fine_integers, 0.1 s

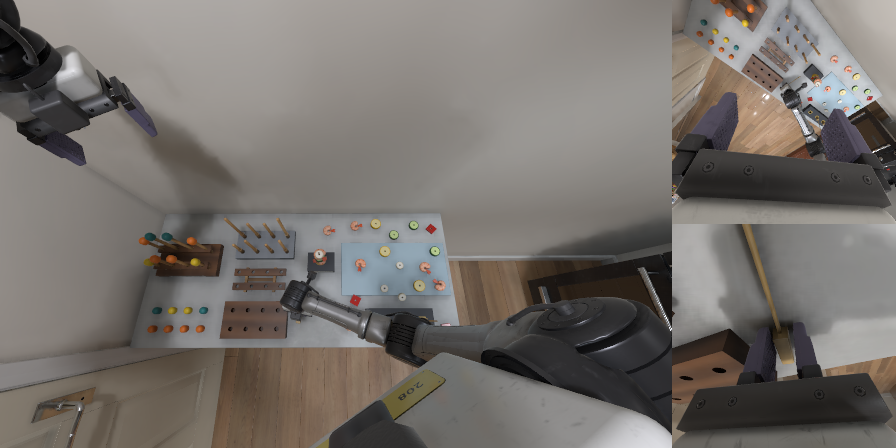R 295 61 21, -13 11 -99, -66 -75 0, 23. L 593 134 637, 0 0 -100, 0 -100 0, 94. Base. Head -30 69. Camera 208 -28 925, 31 -18 -93, -50 -86 0
29526,6137,2102,-28735,10906,2503,2284,59268,13370,63672,-31415,-6,3,9400,0,0,0,-5262,11998

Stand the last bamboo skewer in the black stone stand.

29581,6107,2111,-28728,10905,2552,0,59281,13367,63681,-31417,-6,7,9400,-17,9,0,-5254,11994
